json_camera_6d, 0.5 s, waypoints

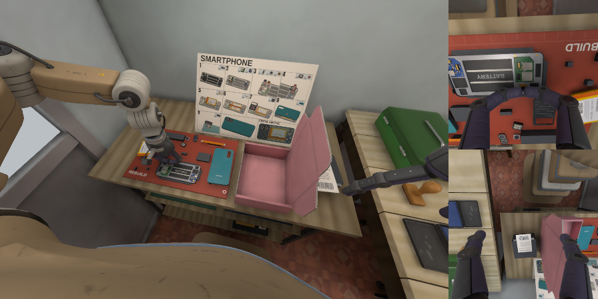R 290 85 268, 0 60 80, -97 -20 15, 126, tips 0 -74 146, 0 74 147. L -207 51 613, 0 59 81, -98 -17 13, 1, tips 0 9 130, 0 -9 131. Base. Camera 542, 0 -59 -80
{"right": {"position": [0.290, 0.085, 0.268], "rotation": [-0.249, 0.778, -0.577, -0.968, -0.199, 0.149], "gripper": 0.126, "thumb": [0.000, -0.074, 0.146], "index": [0.000, 0.074, 0.147]}, "left": {"position": [-0.207, 0.051, 0.613], "rotation": [-0.211, 0.789, -0.577, -0.977, -0.169, 0.126], "gripper": 0.001, "thumb": [0.000, 0.009, 0.130], "index": [0.000, -0.009, 0.131]}, "base": [0.000, 0.000, 0.000]}

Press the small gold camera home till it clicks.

{"right": {"position": [0.290, 0.085, 0.268], "rotation": [-0.249, 0.778, -0.576, -0.969, -0.200, 0.148], "gripper": 0.126, "thumb": [0.000, -0.074, 0.146], "index": [0.000, 0.074, 0.147]}, "left": {"position": [-0.207, 0.055, 0.619], "rotation": [-0.211, 0.789, -0.578, -0.977, -0.169, 0.126], "gripper": 0.000, "thumb": [0.000, 0.006, 0.129], "index": [0.000, -0.003, 0.129]}, "base": [0.000, 0.000, 0.000]}
